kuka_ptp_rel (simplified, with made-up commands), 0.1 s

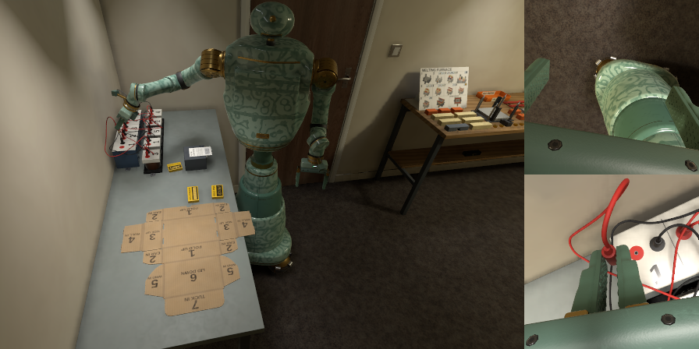R joints -48 35 59 120 59 -98 95, 138 -680 244, 11 -58 -81, -99 -9 -6, 11. L joints -15 6 -4 132 50 -129 54, 283 237 122, 19 0 -98, 0 -100 1, 110. Torso joints 480. Base. Camera 1352 53 1036, -77 -3 -64, -8 99 6

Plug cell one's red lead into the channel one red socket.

R: PTP_REL {A1 1.37, A2 -2.15, A3 -3.40, A4 -2.55, A5 -7.35, A6 6.06, A7 -3.04}
R: GRIP(0.4)
L: PTP_REL {A1 0.09, A2 -0.12, A3 0.03, A4 0.07, A5 0.10, A6 -0.30, A7 0.10}
